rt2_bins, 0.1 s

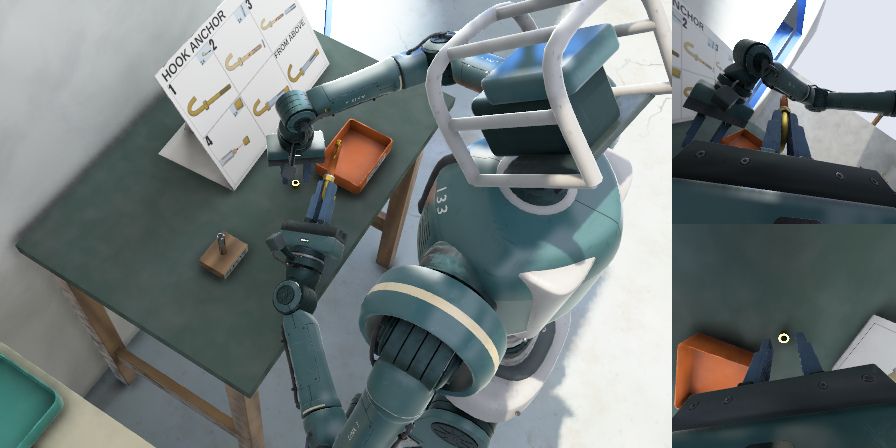R 470 -121 835, -1 0 -100, 78 63 -1, 33. L 351 -41 988, 29 -91 28, -91 -17 38, 9. Base. Camera 7 586 2043, 24 -46 -85, -84 -53 6

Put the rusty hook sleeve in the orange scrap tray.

0 128 128 145 124 126 121 179 128 128 128 128 128 128 254 128 128 128
